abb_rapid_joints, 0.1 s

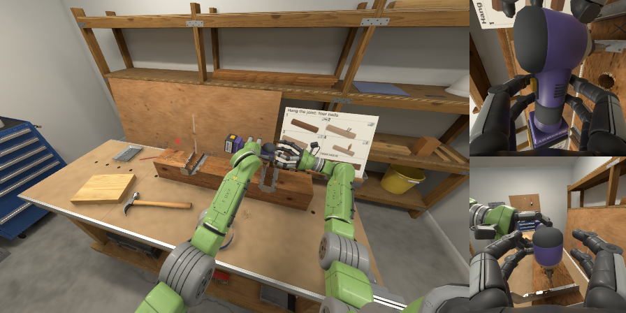R joints 27 16 50 38 129 -105 50, 668 -221 299, 48 87 10, 88 -48 -6, 79, tips 18 -48 147, 18 47 146, -18 48 146, -18 -48 146. L joints -32 8 72 38 0 -63 30, 714 -126 282, 87 -26 -41, -37 19 -91, 44, tips 18 38 146, 18 -22 145, -18 -24 145, -18 32 146. Torso joints 751. Base. Camera 123 -7 710, 78 -4 -62, -5 -100 0
T_ROB_R: MoveAbsJ [27.4,16.3,49.8,37.6,128.6,-105.4,50.0], vmax, fine, tool0;
T_ROB_R: g_MoveTo 79.3;
T_ROB_R: Set_thumb [18.3,-48.2,146.7];
T_ROB_R: Set_index [18.4,47.2,146.3];
T_ROB_R: Set_middle [-18.4,47.6,146.3];
T_ROB_R: Set_ring [-18.4,-47.7,146.3];
T_ROB_L: MoveAbsJ [-31.9,8.3,71.8,37.8,0.1,-63.2,29.5], vmax, fine, tool0;
T_ROB_L: g_MoveTo 44.3;
T_ROB_L: Set_thumb [17.7,38.2,146.1];
T_ROB_L: Set_index [18.4,-22.1,144.9];
T_ROB_L: Set_middle [-18.4,-24.1,145.3];
T_ROB_L: Set_ring [-18.4,31.9,145.8];
Set_torso [750.8];
Set_base [0.0,0.0,0.0];

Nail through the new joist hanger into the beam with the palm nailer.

T_ROB_R: MoveAbsJ [26.8,17.2,48.3,36.5,129.3,-105.8,49.4], vmax, fine, tool0;
T_ROB_R: g_MoveTo 76.3;
T_ROB_R: Set_thumb [18.3,-46.7,146.7];
T_ROB_R: Set_index [18.4,45.0,146.3];
T_ROB_R: Set_middle [-18.4,45.3,146.3];
T_ROB_R: Set_ring [-18.4,-45.5,146.3];
T_ROB_L: MoveAbsJ [-31.5,7.6,72.0,38.0,-0.1,-63.6,30.1], vmax, fine, tool0;
T_ROB_L: g_MoveTo 29.5;
T_ROB_L: Set_thumb [17.8,8.0,137.9];
T_ROB_L: Set_index [18.4,8.9,130.9];
T_ROB_L: Set_middle [-18.4,10.9,128.3];
T_ROB_L: Set_ring [-18.4,-13.1,125.8];
